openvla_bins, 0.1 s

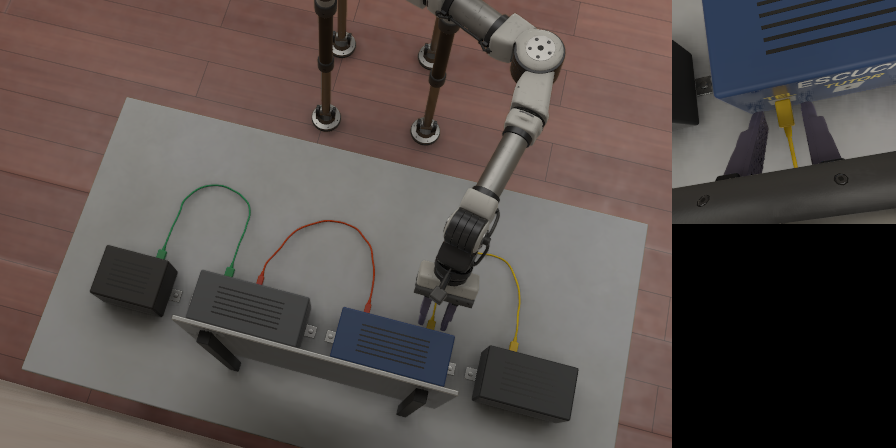R 189 187 1461, -18 78 60, -96 -26 5, 33. Base. Camera 1509, -1 -30 -95

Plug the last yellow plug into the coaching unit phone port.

130 116 118 129 128 128 111 128 128 128
